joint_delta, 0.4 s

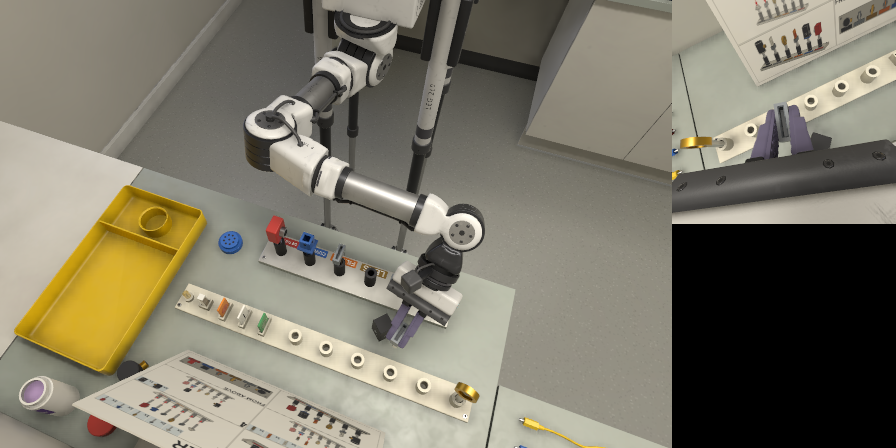R joints 15 102 -89 102 -122 97 99, 795 258 139, 67 -19 -72, -26 -97 1, 13. Torso joints 647. Base. Camera 1035 245 903, -47 -19 -86, -36 93 -1

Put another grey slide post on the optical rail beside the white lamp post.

R583507547717524511524487 B500500500
